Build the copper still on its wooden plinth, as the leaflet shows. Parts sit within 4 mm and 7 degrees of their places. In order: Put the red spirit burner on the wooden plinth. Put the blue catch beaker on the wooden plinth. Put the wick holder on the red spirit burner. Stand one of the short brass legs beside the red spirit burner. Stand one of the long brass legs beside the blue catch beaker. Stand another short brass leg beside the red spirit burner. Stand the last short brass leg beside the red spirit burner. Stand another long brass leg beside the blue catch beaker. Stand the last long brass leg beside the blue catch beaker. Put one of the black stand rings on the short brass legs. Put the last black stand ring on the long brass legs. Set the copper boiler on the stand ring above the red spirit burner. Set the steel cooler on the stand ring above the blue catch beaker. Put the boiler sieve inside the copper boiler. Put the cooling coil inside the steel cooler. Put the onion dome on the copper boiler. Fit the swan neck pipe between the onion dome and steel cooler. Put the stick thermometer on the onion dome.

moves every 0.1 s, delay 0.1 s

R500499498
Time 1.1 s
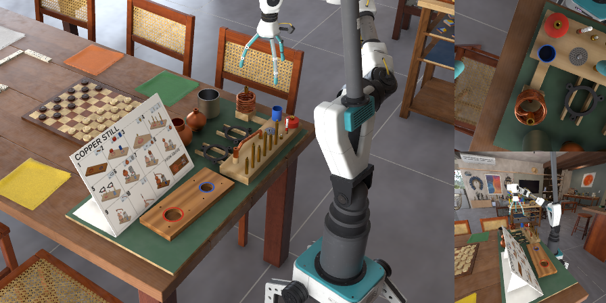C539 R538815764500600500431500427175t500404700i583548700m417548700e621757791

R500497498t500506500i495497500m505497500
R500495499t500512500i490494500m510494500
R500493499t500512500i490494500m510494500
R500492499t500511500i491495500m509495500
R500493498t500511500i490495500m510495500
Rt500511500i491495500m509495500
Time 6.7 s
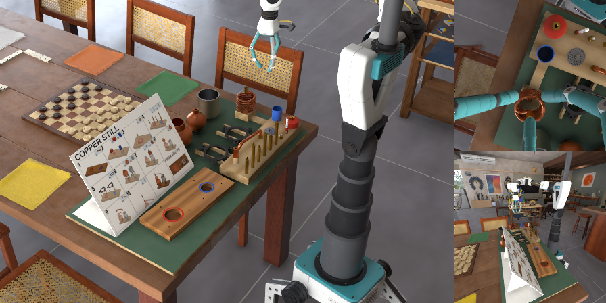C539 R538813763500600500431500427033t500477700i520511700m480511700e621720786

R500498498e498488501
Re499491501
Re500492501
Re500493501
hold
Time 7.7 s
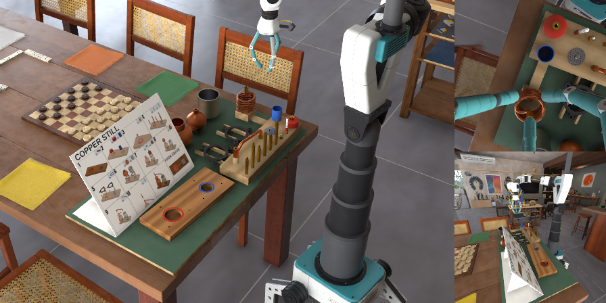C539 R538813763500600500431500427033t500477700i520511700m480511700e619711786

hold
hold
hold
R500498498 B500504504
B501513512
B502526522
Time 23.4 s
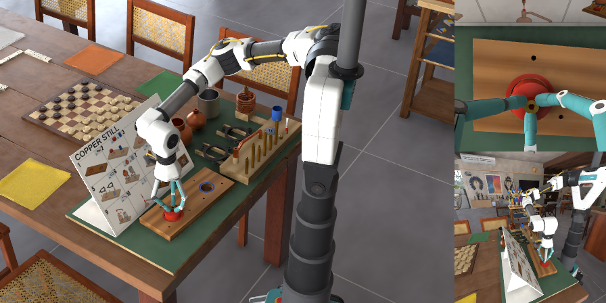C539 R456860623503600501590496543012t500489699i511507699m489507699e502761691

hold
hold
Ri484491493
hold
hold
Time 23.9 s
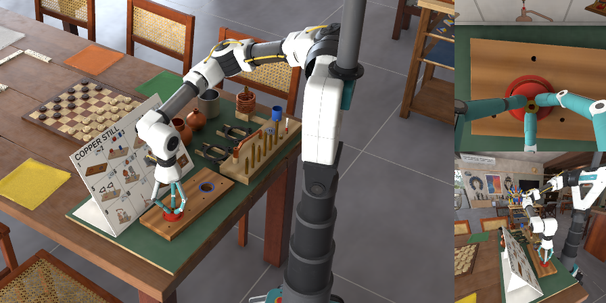C539 R456862623503600501590496543012t500489699i511507699m489507699e502762691

Rt500504499i492496497m507496497
Rt500501500i500501500m500500501
Rt500499500i501501500m499500500
R500499499t500498500i501501500m499501500
Rt500498500i501500500m499501500
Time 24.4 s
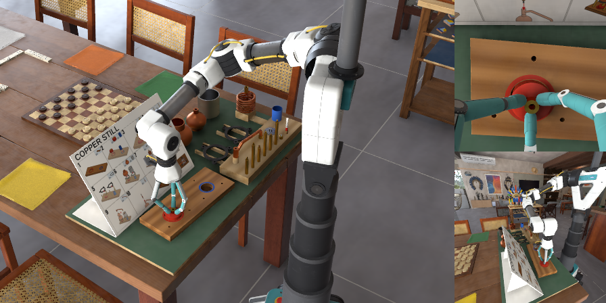C539 R456862623503600501590496543016t500488699i513508700m487508700e502762691

Rt500497500i502501500m498501500
Rt500493500i505503500m495503500
hold
Rt500496500
Rt500498500i501500500
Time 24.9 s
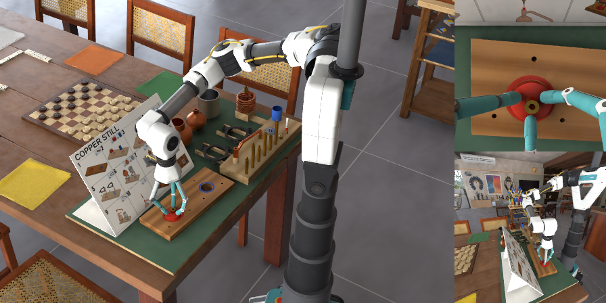C539 R456862623503600501590496543028t500480699i518510700m483510700e502762691

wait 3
R501491499
R502482500t500497500i502501500m497501500
R508469509t500492500i507504500m492504500
R516461521t500489500i510506500m490505500
R526461535e521473543
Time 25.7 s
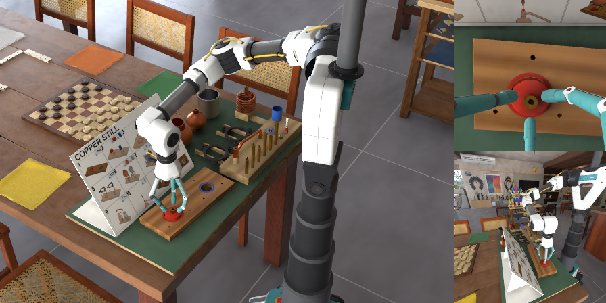C539 R456858623503600501590496543037t500475699i521512700m479512700e502760692

R533468545
R538476552
R541483555
R542487555500500500500
R542490555
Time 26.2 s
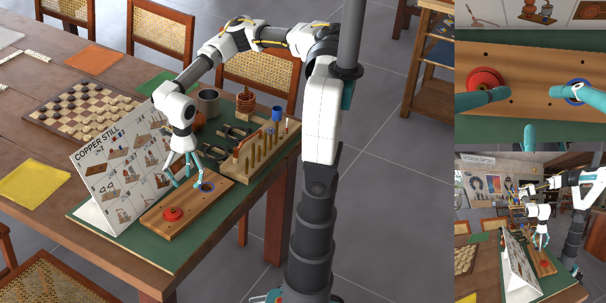C539 R469845642503600501590497543054t500467699i529517700m471516700e515750712

R541492556
R541493556
R542494556
R542495556500500500500
R542495556
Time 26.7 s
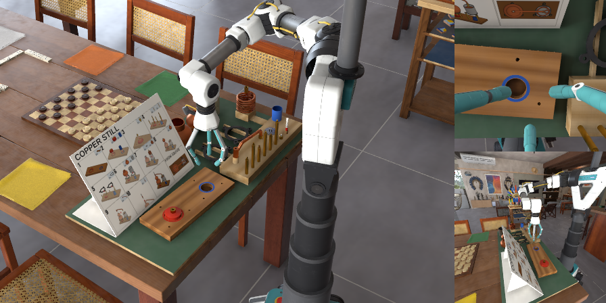C539 R484842663502600501590498543054t500467699i529517700m471516700e540744729

R542496556
R542496556
R542497555500500500500
R541497556
R541498556
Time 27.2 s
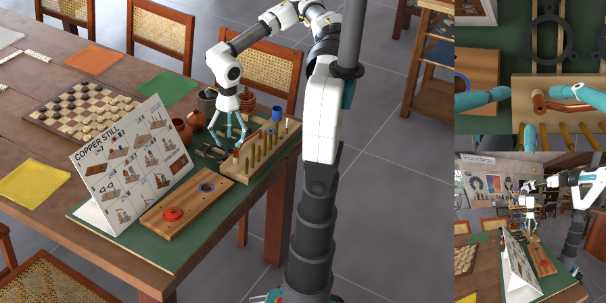C539 R504841689502600501590498543054t500467699i529517700m471516700e569737737

R542498556500500500500
R542499556
R542499557
R542499557
R542500556500500501500e549482488
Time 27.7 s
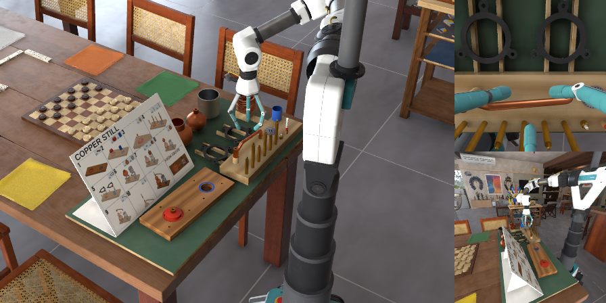C539 R519841710501600500590499543054t500467699i529517700m471516700e596729736

R541501556
R542502556e540487487
R542503556e532490488
R540505555e527493489
R538509551
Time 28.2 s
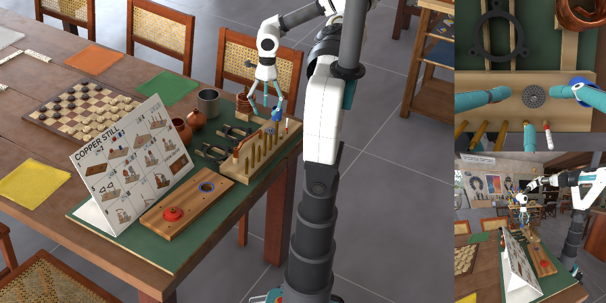C539 R538842736501600500590500543054t500467699i529517700m471516700e613722731

R530512539
R520513526
R510509513
hold
hold
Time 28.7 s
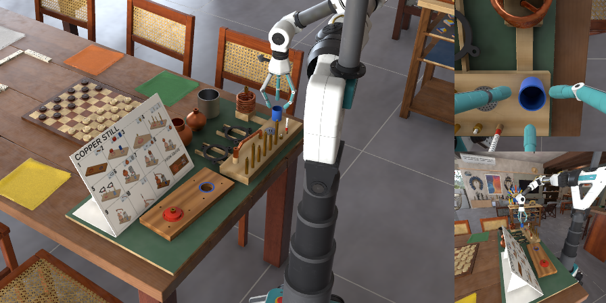C539 R550847752501600500590500543054t500467699i529517700m471516700e618721729

hold
hold
R500499498
hold
R499499497
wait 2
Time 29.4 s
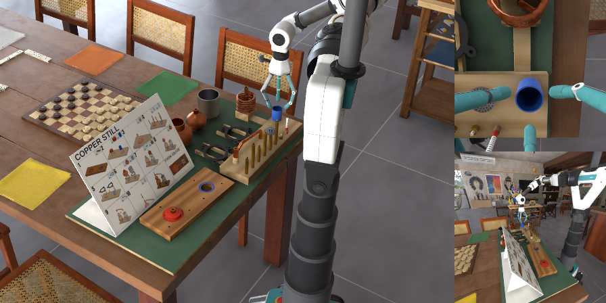C539 R550847752500600500590500543054t500467699i529517700m471516700e618721729

hold
hold
R501506498
R501513498
R501519499
R500520499t500502500i497498500m503498500
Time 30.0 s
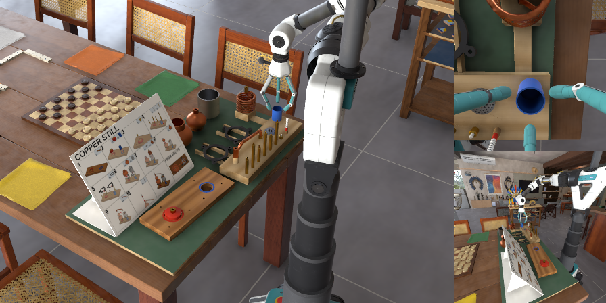C539 R550850752500600500590500543054t500467699i529517700m471516700e617722730

R501515499t500505500i495497500m505497500
R500508498m505497500
Rt500505500i495497500m505497500
Rt500505500i495497500m505497500
Rt500505500i495497500m505497500
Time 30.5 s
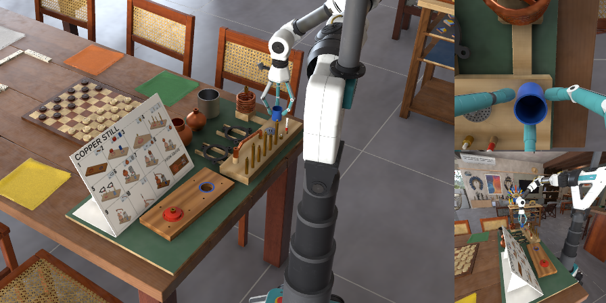C539 R549855752500600500590500543040t500473699i523513700m478512700e613723731

Rt500505500i499500499m501500499
Rt500503499i494497498m506497498
Rt500507498i489493496m511494496
Ri488492496m512492496
Rt500507498i488493497m511493497
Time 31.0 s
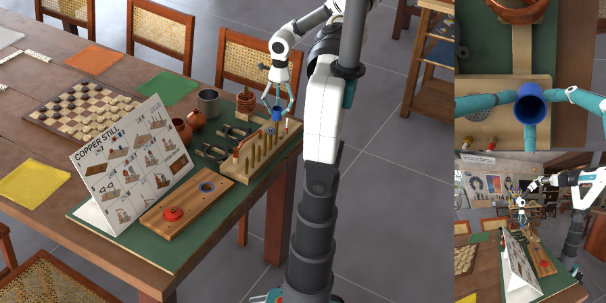C539 R550855752500600500590500543035t500476699i521512699m480511699e613723731

R501498499m511494497
Ri489494497m511495497
hold
hold
R499490498
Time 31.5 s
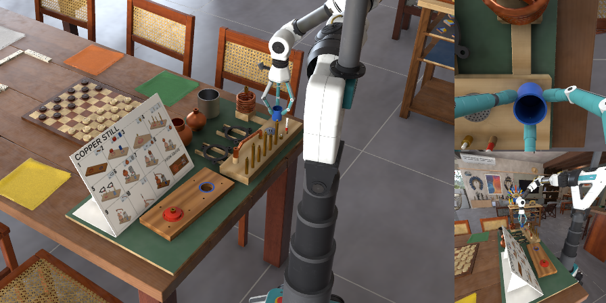C539 R550855752500600500590500543035t500476699i521512699m480511699e614723731

R495481496
R482470488
R468465478
R456468467
R450475458
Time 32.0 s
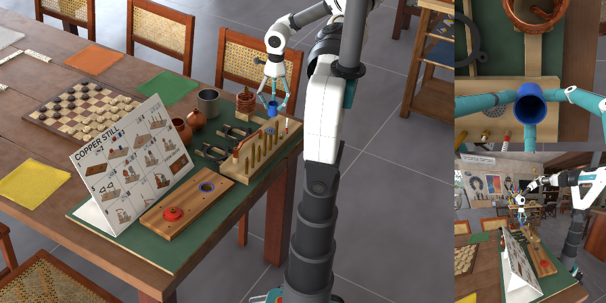C539 R543846748500600500590500543035t500476699i521512699m480511699e615722730

R448484452
R448490448
R450494445
R452497443
R454499441
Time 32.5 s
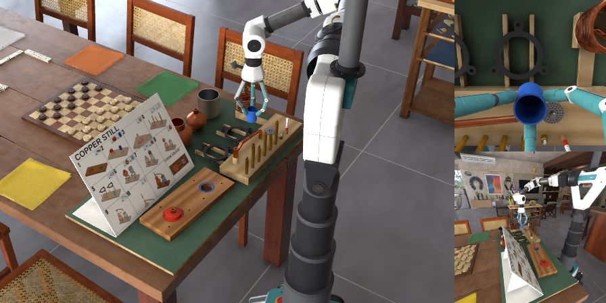C539 R522841729501600500590499543035t500476699i521512699m480511699e602726735

R456501440
R458502439e447515505
R460503438e443514502
R462504437
R464505436
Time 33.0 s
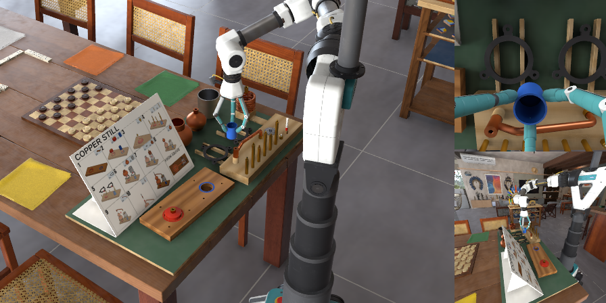C539 R503842704501600500590500543035t500476699i521512699m480511699e580734738

R466507435500500501500
R468509433
R471511432e440519483
R473512432e440521478
R478516433m510494497e443521475
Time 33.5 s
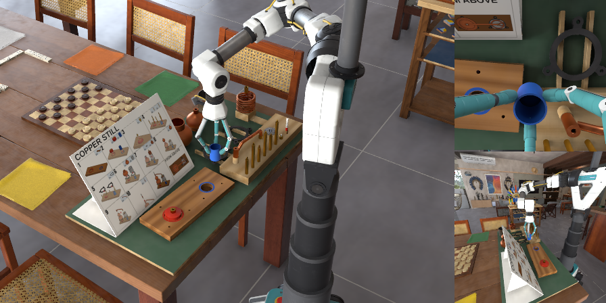C539 R489846678500600500590500543035t500476699i521512699m480511699e553741734

R483519436e449523473
R490521450
R495519466
R499513483
hold
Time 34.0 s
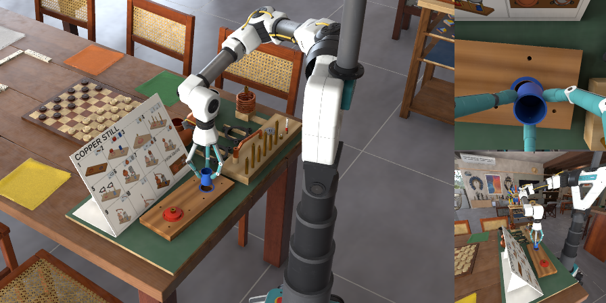C539 R483854657500600500590500543035t500476699i521512699m480511699e533750724

hold
hold
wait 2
R500502498
R500506498
R500509499500500499500
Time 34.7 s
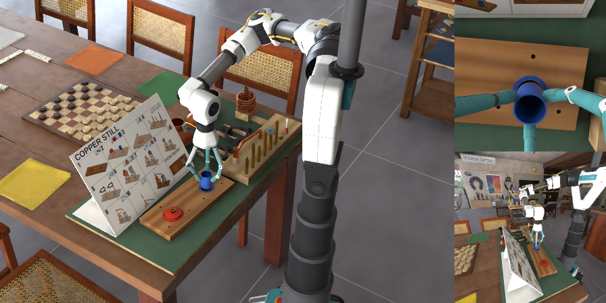C539 R483855656500600500590500543035t500476699i521512699m480511699e532751723

R500510499
R501511499
R501511499
hold
hold
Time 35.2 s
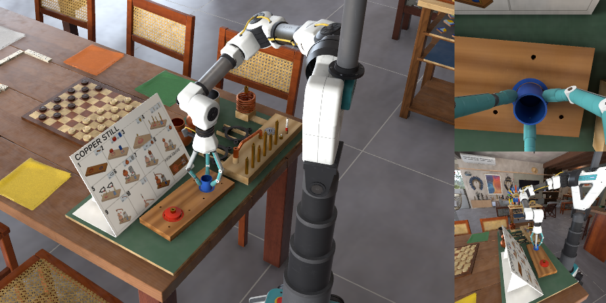C539 R483860656501600500590499543035t500476699i521512699m480511699e531754722

hold
hold
Rt500506498i491496497m507496498
Rt500502499i497499499m503499499
Rt500499500i501500500m499500500
Rt500498500i501500500m499500500
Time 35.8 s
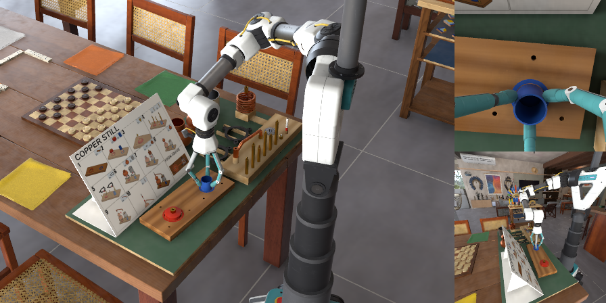C539 R483861656501600500590499543036t500476699i521512699m479511699e531754722

Rt500498500i502500500m499501500
Rt500498500i502501500m498501500
Rt500495500i505503500m495503500
Ri505503500m494504500
Rt500496501
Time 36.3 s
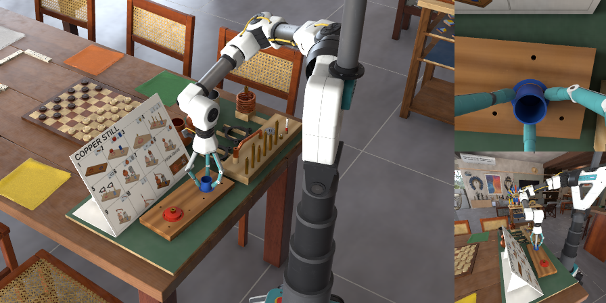C539 R483861656501600500590499543043t500472699i525514700m476513699e531754722

hold
hold
R500491499
R501482500
R502466506
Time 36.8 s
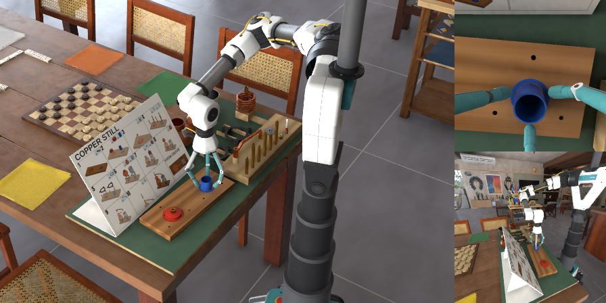C539 R483860656501600500590499543052t500467700i528516700m472516700e531754722

R504455514t500504500i497499500m503499500
R509449526t500509500i492496500m507496500
R515449536t500512500i489494500m510494500
R522453544t500503499i496498499m503498499e550468527
R527456548t500508498i491495498m509495498e558468526
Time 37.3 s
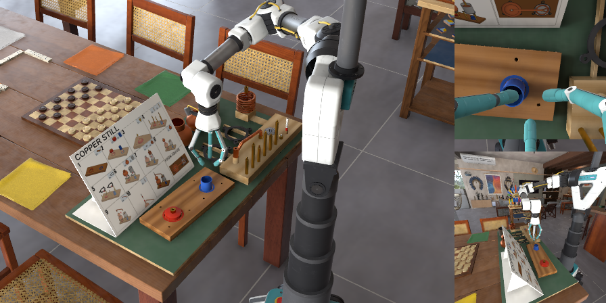C539 R486842665500600500590500543032t500478700i519511700m480512700e539745728

R531459549t500502500i498499500m503498500
R535462549t500503500i497498500m503498500
R538466548t500499501i502501501m499501501
R541468548
R545472547
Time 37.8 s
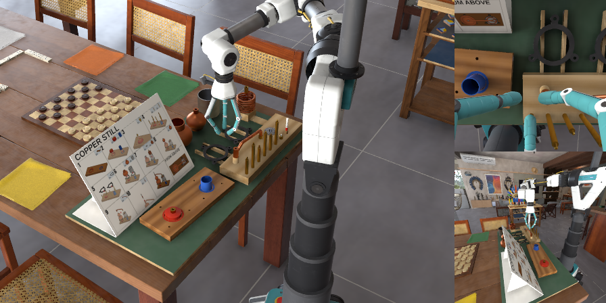C539 R500826686500600499590500543025t500481699i516509699m484510699e565733737

R547474546
R550478544
R552481543
R555486541
R557492539
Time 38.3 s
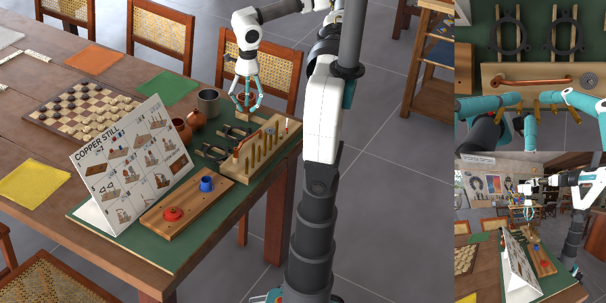C539 R517818703500600500590500543026t500481700i517510699m483510699e597726736

R560501535e575489471
R559510531
R555526524
R548540518
R536553510500500500500e516496490
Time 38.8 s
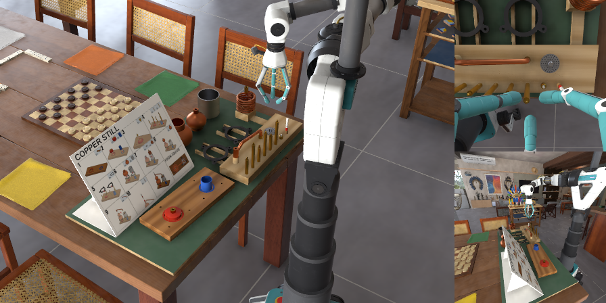C539 R541819718500600500590500543026t500481700i517510699m483510699e626721725

R523561505e499503501
R512565501
R505564500
R501553499
R500538499
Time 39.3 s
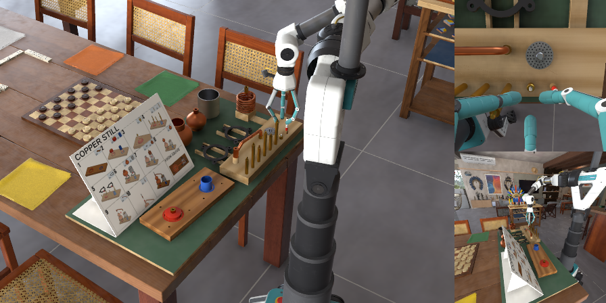C539 R551846721501600499590500543026t500481700i517510699m483510699e625722726

R500521498
hold
hold
hold
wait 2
R500507499
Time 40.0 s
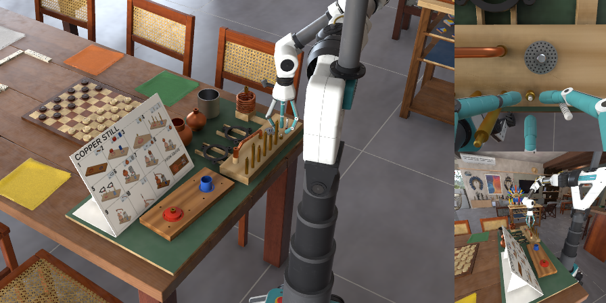C539 R551854721500600500590500543026t500481700i517510699m483510699e618724729

R500515499
R500521499
R500521499t500503500i498499500m502499500
R500515498t500505500i496498500m504498500
R500508498t500505500m504498500
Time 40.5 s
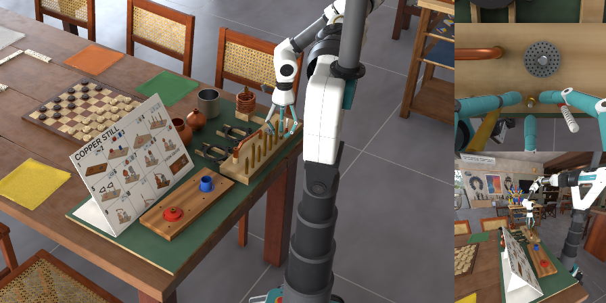C539 R551860721500600499590500543025t500482700i517510699m484510699e614725731

R500503498t500505500i496498500m504497500
Rt500505500i496498500m504497500
Rt500505500i496498500
Rt500501500i496497500m499500500
Rt500503499i497498499m504498499
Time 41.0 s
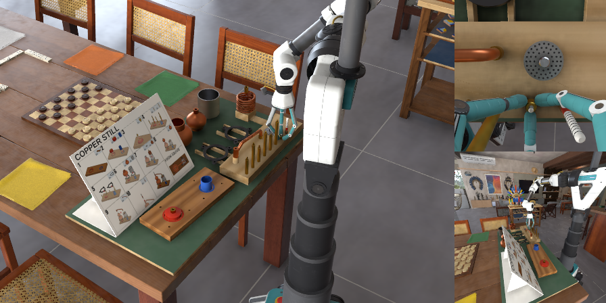C539 R551862721500600500590500543012t500489700i511507700m489507700e612726732

Rt500507497i492495496m510494496
R501495498t500505498i495497497m508496497
R501488498
R501474499m506496498
R500458499i494497498e530491487
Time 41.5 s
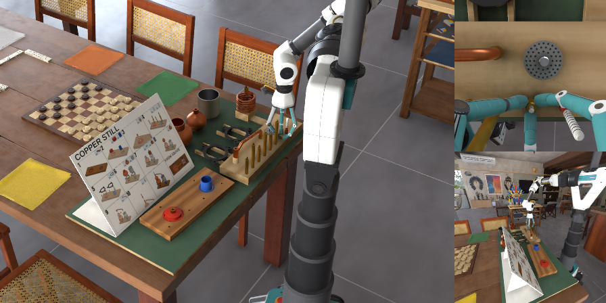C539 R551861721500600500590500543010t500490699i510506699m490506699e613725731

R500444499e539490481
R500435498
R498432495t500505498
R493433492i493496498m508495497
R484442482t500506498i492496497m509495497e512499493
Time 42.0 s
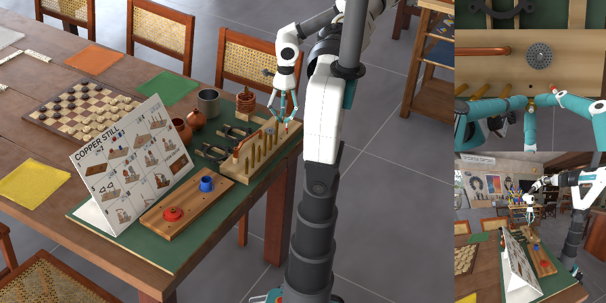C539 R551840721500600500590500543010t500490699i510506699m489506699e627721724

R472455470
R462470459
R455482453i492496497
R452491450
R452497449
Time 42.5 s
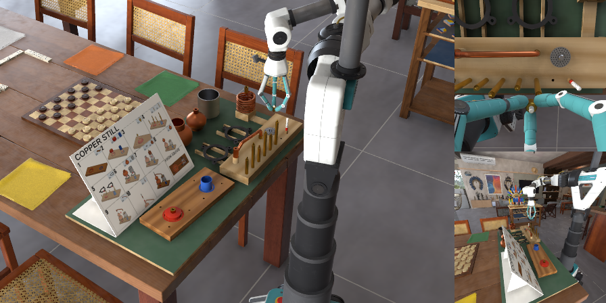C539 R540823709500600500590500543010t500490699i510506699m490506699e622722727

R452502448
R452504448
R452506448
R452508448e417514507
R453509448e415513499
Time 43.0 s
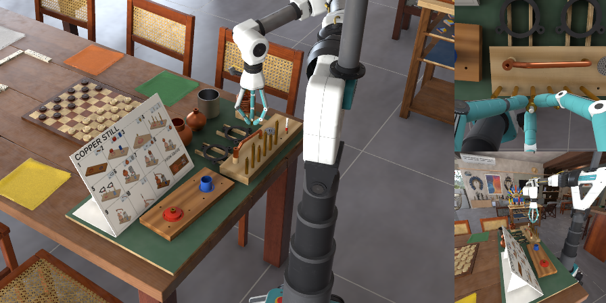C539 R519823689501600500590500543010t500490699i510506699m490506699e589729737

R454510448e418511494
R454512449e421514487
R454513449
R454514449
R454515449
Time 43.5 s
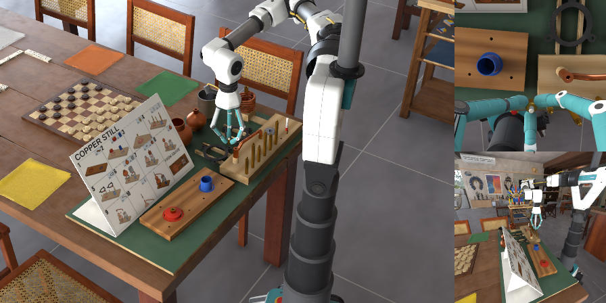C539 R499828668501600500590499543010t500490699i510506699m490506699e553735735

R455516449
R455518450
R456520450e445517463
R456521451
R456523452
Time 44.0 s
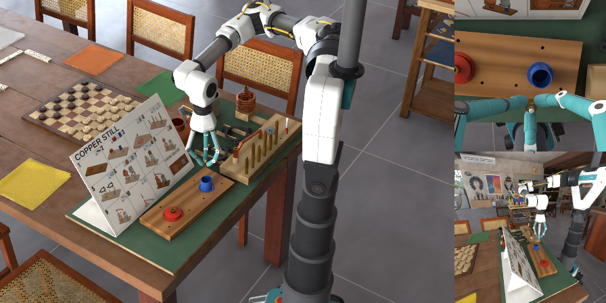C539 R480836648501600500590499543010t500490699i510506699m490506699e525743721

R457525452
R458529454
R461532457
R468532465
R479528475
